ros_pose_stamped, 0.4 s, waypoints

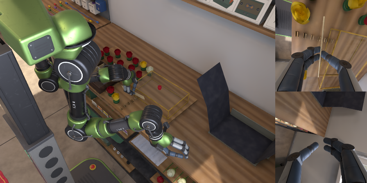R 281 -538 246, 42 -67 -61, 33 -52 79, 13, tips 0 -15 146, 12 14 146, -12 14 147. L 459 -24 118, 17 -2 -99, 97 15 17, 0, tips 0 6 144, 12 -7 145, -12 -7 146. Base. Camera -203 -835 1164, 46 53 -71, 74 -68 -3
right_pose: {position: {x: 0.2806, y: -0.5378, z: 0.2463}, orientation: {x: 0.862, y: 0.253, z: 0.120, w: 0.422}}
right_gripper: {position: 0.0125}
right_thumb: {thumb_x: 0.0000, thumb_y: -0.0154, thumb_z: 0.1457}
right_index: {index_x: 0.0115, index_y: 0.0145, index_z: 0.1463}
right_middle: {middle_x: -0.0115, middle_y: 0.0139, middle_z: 0.1467}
left_pose: {position: {x: 0.4586, y: -0.0244, z: 0.1176}, orientation: {x: 0.648, y: 0.757, z: 0.050, w: 0.071}}
left_gripper: {position: 0.0000}
left_thumb: {thumb_x: 0.0000, thumb_y: 0.0057, thumb_z: 0.1435}
left_index: {index_x: 0.0115, index_y: -0.0072, index_z: 0.1455}
left_middle: {middle_x: -0.0115, middle_y: -0.0070, middle_z: 0.1459}
base: {forward: 0.0000, left: 0.0000, turn_left: 0.000}

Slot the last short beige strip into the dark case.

right_pose: {position: {x: 0.2806, y: -0.5373, z: 0.2465}, orientation: {x: 0.860, y: 0.257, z: 0.119, w: 0.424}}
right_gripper: {position: 0.0113}
right_thumb: {thumb_x: 0.0000, thumb_y: -0.0151, thumb_z: 0.1458}
right_index: {index_x: 0.0115, index_y: 0.0142, index_z: 0.1463}
right_middle: {middle_x: -0.0115, middle_y: 0.0131, middle_z: 0.1459}
left_pose: {position: {x: 0.4557, y: 0.0803, z: 0.1297}, orientation: {x: 0.413, y: 0.909, z: 0.001, w: 0.059}}
left_thumb: {thumb_x: 0.0000, thumb_y: -0.0226, thumb_z: 0.1252}
left_index: {index_x: 0.0115, index_y: 0.0165, index_z: 0.1320}
left_middle: {middle_x: -0.0115, middle_y: 0.0175, middle_z: 0.1315}
base: {forward: -0.0001, left: 0.0002, turn_left: 0.000}
